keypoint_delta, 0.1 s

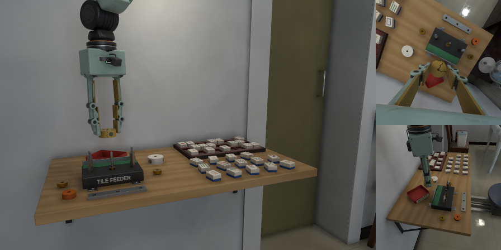R -262 166 874, 1 100 -2, -76 0 -64, 55. Camera 312, 0 18 98, 100 0 0

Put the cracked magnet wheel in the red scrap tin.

R489518530504500479492500529
